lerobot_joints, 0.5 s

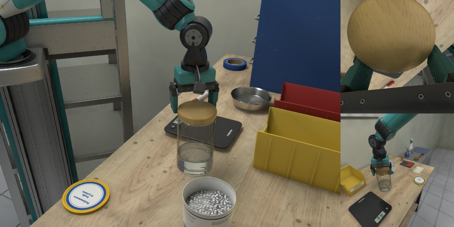R joints -59 49 85 0 46 63, 507 359 180, 0 0 -100, -7 -100 0, 92. Torso joints 857. Camera 1196 86 577, -83 25 -50, 29 96 0
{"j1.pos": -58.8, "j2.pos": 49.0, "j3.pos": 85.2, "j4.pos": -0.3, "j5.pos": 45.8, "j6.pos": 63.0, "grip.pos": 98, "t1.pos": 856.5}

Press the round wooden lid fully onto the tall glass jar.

{"j1.pos": -58.7, "j2.pos": 48.9, "j3.pos": 85.2, "j4.pos": -0.3, "j5.pos": 45.9, "j6.pos": 63.0, "grip.pos": 100, "t1.pos": 856.6}
